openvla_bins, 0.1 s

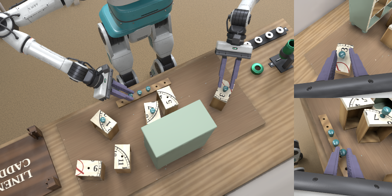R -72 -11 1203, 71 33 62, -6 91 -41, 20. L 314 -52 1122, -10 92 37, -99 -14 9, 35. Base. Camera 1147, -1 -42 -91

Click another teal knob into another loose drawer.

125 133 110 128 131 140 0 113 121 123 125 136 133 69 128 128 128
